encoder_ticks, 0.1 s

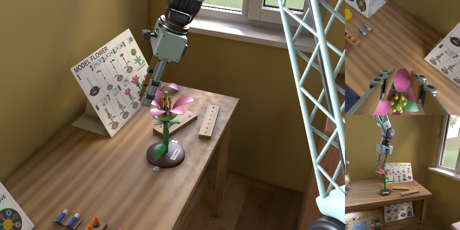R joints 41 27 106 28 44 -91, 668 -401 262, 30 18 -94, 50 -86 -1, 44. Torso joints 31. Base. Camera 181 591 943, 31 -77 -57, -93 -38 1
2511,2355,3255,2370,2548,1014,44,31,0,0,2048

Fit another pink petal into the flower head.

2510,2358,3258,2373,2542,1010,35,31,0,0,2048
